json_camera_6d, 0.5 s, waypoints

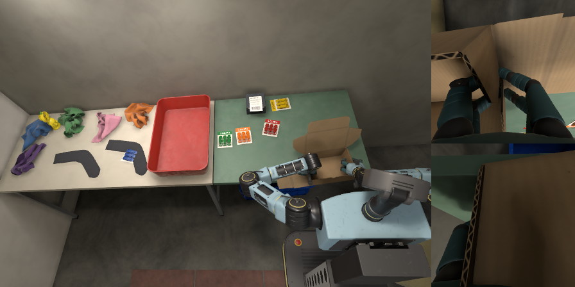R 704 104 1407, 12 -26 96, -99 5 14, 20, tips 19 -17 131, 19 19 132, -19 18 132, -19 -19 131. L 482 148 1436, 15 28 95, -99 4 15, 0, tips 20 -2 127, 19 -15 128, -19 -7 126, -19 7 125. Base. Camera 1390, -15 -50 -85
{"right": {"position": [0.704, 0.104, 1.407], "rotation": [0.084, 0.964, 0.252, -0.989, 0.049, 0.140], "gripper": 0.020, "thumb": [0.019, -0.017, 0.131], "index": [0.019, 0.019, 0.132], "middle": [-0.019, 0.018, 0.132], "ring": [-0.019, -0.019, 0.131]}, "left": {"position": [0.482, 0.148, 1.436], "rotation": [-0.002, 0.960, -0.281, -0.988, 0.042, 0.149], "gripper": 0.000, "thumb": [0.020, -0.002, 0.127], "index": [0.019, -0.015, 0.128], "middle": [-0.019, -0.007, 0.126], "ring": [-0.019, 0.007, 0.125]}, "base": [0.000, 0.000, 0.000]}

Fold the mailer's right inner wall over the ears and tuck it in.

{"right": {"position": [0.707, 0.107, 1.414], "rotation": [0.088, 0.961, 0.262, -0.988, 0.052, 0.142], "gripper": 0.017, "thumb": [0.019, -0.017, 0.131], "index": [0.019, 0.016, 0.131], "middle": [-0.019, 0.016, 0.132], "ring": [-0.019, -0.017, 0.131]}, "left": {"position": [0.482, 0.148, 1.437], "rotation": [-0.003, 0.960, -0.281, -0.988, 0.040, 0.147], "gripper": 0.000, "thumb": [0.021, -0.009, 0.123], "index": [0.019, 0.001, 0.121], "middle": [-0.019, 0.004, 0.119], "ring": [-0.019, -0.005, 0.118]}, "base": [0.000, 0.000, 0.000]}
